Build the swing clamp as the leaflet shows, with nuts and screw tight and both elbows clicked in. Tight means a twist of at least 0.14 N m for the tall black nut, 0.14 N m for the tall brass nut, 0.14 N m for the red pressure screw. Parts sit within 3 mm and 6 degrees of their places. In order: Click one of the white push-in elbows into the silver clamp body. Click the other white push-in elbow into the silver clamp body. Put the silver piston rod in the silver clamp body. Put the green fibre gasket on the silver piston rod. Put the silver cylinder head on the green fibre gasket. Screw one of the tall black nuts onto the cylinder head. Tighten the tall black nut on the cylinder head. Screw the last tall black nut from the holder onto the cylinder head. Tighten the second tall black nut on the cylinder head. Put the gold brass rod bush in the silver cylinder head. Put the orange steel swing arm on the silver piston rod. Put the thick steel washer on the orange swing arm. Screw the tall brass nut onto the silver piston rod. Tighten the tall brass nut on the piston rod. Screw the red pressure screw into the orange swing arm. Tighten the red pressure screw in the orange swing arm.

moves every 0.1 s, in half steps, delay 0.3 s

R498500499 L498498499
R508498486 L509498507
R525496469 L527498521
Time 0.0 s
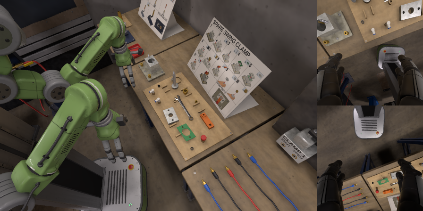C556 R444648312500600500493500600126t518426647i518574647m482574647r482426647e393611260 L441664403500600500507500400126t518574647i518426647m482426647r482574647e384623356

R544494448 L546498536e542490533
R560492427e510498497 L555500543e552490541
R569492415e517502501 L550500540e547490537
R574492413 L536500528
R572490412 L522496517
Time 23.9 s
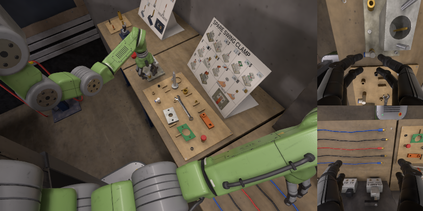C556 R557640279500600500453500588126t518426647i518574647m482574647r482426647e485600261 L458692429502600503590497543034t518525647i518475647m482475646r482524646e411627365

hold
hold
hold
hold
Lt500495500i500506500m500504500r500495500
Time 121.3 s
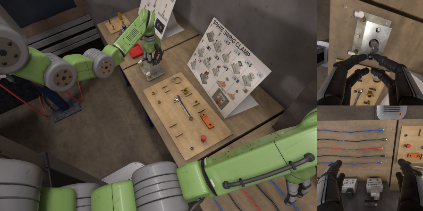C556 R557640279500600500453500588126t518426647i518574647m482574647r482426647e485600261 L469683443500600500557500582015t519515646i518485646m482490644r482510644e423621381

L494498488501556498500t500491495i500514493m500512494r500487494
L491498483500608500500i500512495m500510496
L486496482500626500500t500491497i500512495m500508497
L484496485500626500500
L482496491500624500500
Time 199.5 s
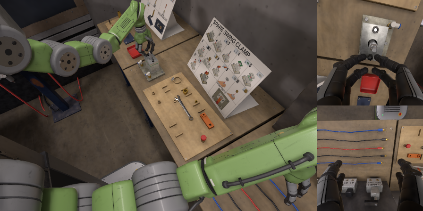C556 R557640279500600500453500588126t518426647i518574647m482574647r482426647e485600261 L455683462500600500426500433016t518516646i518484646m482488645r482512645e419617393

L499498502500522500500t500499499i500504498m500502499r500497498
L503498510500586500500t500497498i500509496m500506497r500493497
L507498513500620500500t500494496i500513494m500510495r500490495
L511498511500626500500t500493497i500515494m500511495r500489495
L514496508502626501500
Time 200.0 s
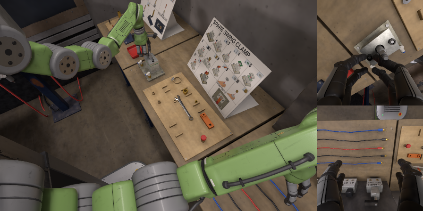C556 R557640279500600500453500588126t518426647i518574647m482574647r482426647e485600261 L454683460500600500474500403013t518513647i518485647m482488646r482512646e418620391

L518496504502626501500t500493497
L518496499500626500500
L517496495500620500500t500494498i500509497m500505498r500495498
L512496494501592498500t500498499i500503499m500502499r500498499
L507496495501550498500t500500499i500499500m500499500r500501500
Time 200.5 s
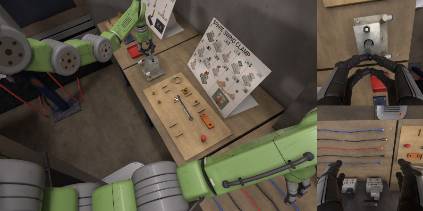C556 R557640279500600500453500588126t518426647i518574647m482574647r482426647e485600261 L457683463500600500403500478008t518512645i518488645m482494643r482506643e421614395

L495496496500478500500t500501500i500498500m500499500r500501500
L486496499500416500500m500499500r500501500
L480498500500382500500
L478498496500374500500
L479498491500374500500
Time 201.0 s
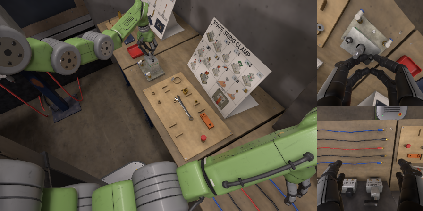C556 R557640279500600500453500588126t518426647i518574647m482574647r482426647e485600261 L460683463500600500406500534012t518515645i518487646m482492644r482507644e422612395

L483498486500374500500
L485498483500374500500t500498500
L488498483500380500500t500500501i500499501m500496503r500504503
L492498484500408500500i500501500m500497502r500504502
L495498491500450500500t500497499i500508497m500503499r500497499
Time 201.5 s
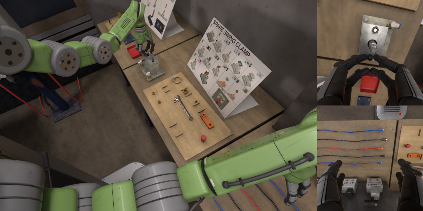C556 R557640279500600500453500588126t518426647i518574647m482574647r482426647e485600261 L455683462500600500426500433013t518514645i518485646m482492644r482508644e419617393

L500498500500522500500t500493497i500514495m500510496r500490496
L503498510500586500500t500492496i500515494m500511495r500489495
L509498512500620500500t500493497i500515494m500510496r500490496
L511498511500628500500
L515496507500628500500
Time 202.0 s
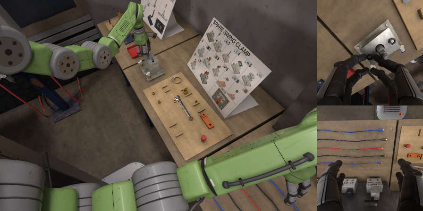C556 R557640279500600500453500588126t518426647i518574647m482574647r482426647e485600261 L454683460500600500474500403011t518512645i518485646m482493644r482507644e418619391

L518496504500626500500
L518498499501626498500t500493497
L517496495501620498500t500494498i500510496m500507497r500494497
L512496494500592500500t500497499i500503499m500502499r500498499
L507496495500550500500t500500499i500499500m500499500r500501500
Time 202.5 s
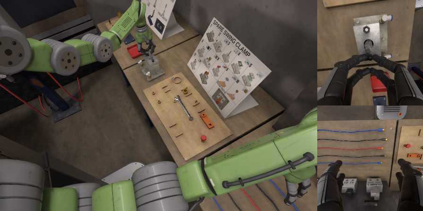C556 R557640279500600500453500588126t518426647i518574647m482574647r482426647e485600261 L458683463500600500401500488009t519512645i518487646m482494644r482506644e421613395

L497498498500478500500t500500499i500498500r500501500
L486498499500414500500t500501500i500498500m500498500r500501500
L480498500500382500500i500498500m500499500r500501500
L478498496500374500500i500499500
L479498491500374500500t500499499i500501500
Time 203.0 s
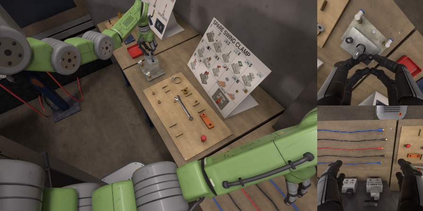C556 R557640279500600500453500588126t518426647i518574647m482574647r482426647e485600261 L460683463500600500406500534012t519514645i518486646m482493644r482507644e422612395

L483498486500374500500i500501500
L485496483500374500500t500499500m500498500r500502500
L488498480500380500500t500501501i500501500m500497502r500504502
L492498484500408500500t500499501i500499500m500497502
L496498492500450500500t500502501m500497502r500503502
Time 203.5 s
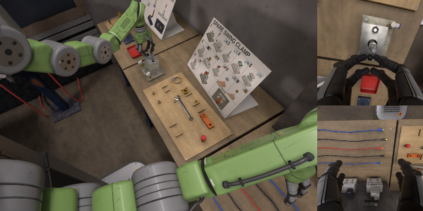C556 R557640279500600500453500588126t518426647i518574647m482574647r482426647e485600261 L455683462500600500426500433013t519514645i518485646m482492644r482508644e419617393

L499498502500522500500t500498500i500505499m500503499r500497499
L503498510500586500500t500495498i500511496m500509496r500491496
L507498513500618500500t500491496i500515494m500513494r500487494
L511498511500624500500
L515496507500626500500t500493497i500514495m500509496r500491496
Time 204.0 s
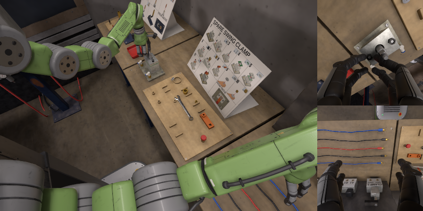C556 R557640279500600500453500588126t518426647i518574647m482574647r482426647e485600261 L454683460500600500474500403014t519515646i518484646m482489646r482512646e418620391

L518496504501628498500
L518496499501626498500
L518496494500620500500t500494498i500509497m500506498r500494498
L513496493500592500500t500498499i500503499m500502499r500498499
L508496493500558500500t500500499i500499500m500499500r500501500e506500499
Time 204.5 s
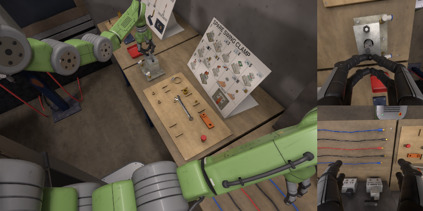C556 R557640279500600500453500588126t518426647i518574647m482574647r482426647e485600261 L457683463500600500403500478008t519512645i518488645m482494644r482506644e421614395

L502496494501528498500t500501500i500498500m500499500r500501500
Li500498500m500499500r500501500
hold
hold
L492498501500450500500t500499499i500501500
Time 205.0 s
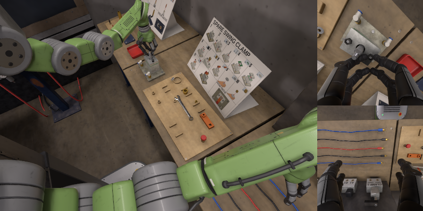C556 R557640279500600500453500588126t518426647i518574647m482574647r482426647e485601261 L460683463500600500411500546011t519514645i518487646m482493644r482507644e422613395

L484498500500400500500
L480498500500376500500
L479498494500374500500
L480498490500374500500t500498499
L483498486500374500500t500499500
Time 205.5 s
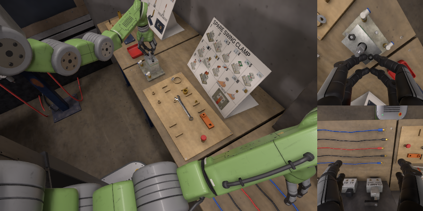C556 R557640279500600500453500588126t518426647i518574647m482574647r482426647e485601261 L459683463500600500401500515013t519515645i518486646m482492644r482508644e422614395

L484498485500374500500i500501499
L488498483500380500500t500502502i500499500m500496502r500504502
L492500484500408500500t500499502
L496498489500450500500t500502501
L500498500500522500500t500497498i500507498m500505498r500496498
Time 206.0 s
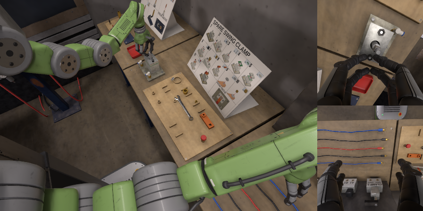C556 R557640279500600500453500588126t518426647i518574647m482574647r482426647e485601261 L455683461500600500443500418012t519514645i518486646m482492644r482508644e419619392

L504498511500586500500t500494497i500513496m500511496r500489496
L507498513500620500500t500492496i500515494m500513494r500487494
L511498511500626500500m500509496r500491496
L514496508500626500500t500492497i500513495m500509496r500491496
L516496505500626500500
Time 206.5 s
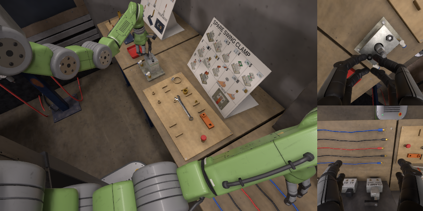C556 R557640279500600500453500588126t518426647i518574647m482574647r482426647e485601261 L454683461500600500456500410011t519513645i518486646m482493644r482507644e418620392

L517496501500626500500
L517496498500620500500t500494498i500509497m500507497r500493497
L514498495501592498500t500498499i500503499m500502499r500498499
L507498495501550498500t500500499i500499500m500499500r500501500
L496496499500478500500t500501500i500498500m500499500r500501500
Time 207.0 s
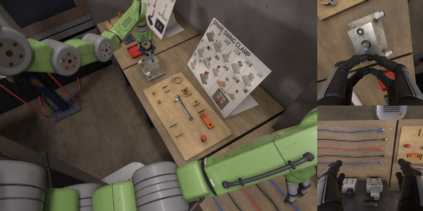C556 R557640279500600500453500588126t518426647i518574647m482574647r482426647e485601261 L458683463500600499401500511008t519513645i518488645m482494644r482506644e422613395

L486498499500414500500i500498500m500499500r500501500
L480498500500382500500
L479500494500374500500t500499499
L479498491500374500500
L481498485500374500500t500498500
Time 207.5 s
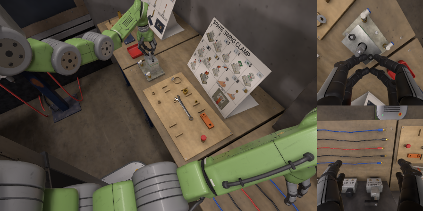C556 R557640279500600500453500588126t518426647i518574647m482574647r482426647e485601261 L459683463500600500401500515013t519515646i518486646m482493644r482508644e422614395

L485496483500374500500
L488498483500380500500t499501501i500498500m500496502r500504502
L492500484500408500500i500500501m500497502
L495498491500450500500t499498499i500507498m500503499r500497499
L500498500500522500500t500493498i500513496m500510496r500490496
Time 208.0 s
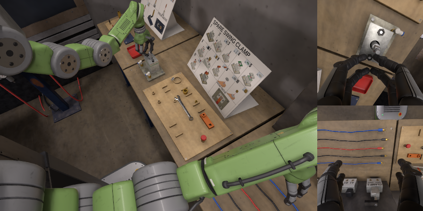C556 R557640279500600500453500588126t518426647i518574647m482574647r482426647e485601261 L454683461500600500443500418012t519513645i518485646m482492644r482508644e419619392

L504498511500586500500t500491497i500515494m500513494r500487495
L510498513500620500500
L513496510500626500500t500493497i500514494m500510496r500490496
L515496507500626500500t500492497
L518496504500626500500i500513495r500491496
